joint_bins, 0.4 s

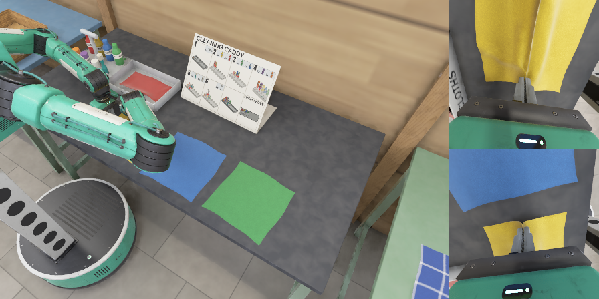R joints 51 77 -85 131 -119 71 -28, 351 -350 40, -1 1 -100, -100 7 1, 2. L joints 62 -2 -95 99 62 -90 7, 365 -151 40, -1 0 -100, -100 8 1, 2. Torso joints 687. Base. Camera -158 -1048 1008, 52 32 -79, 52 -85 0

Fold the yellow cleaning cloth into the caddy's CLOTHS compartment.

132 131 133 133 135 134 127 0 131 128 132 132 132 123 130 0 128 128 128 128
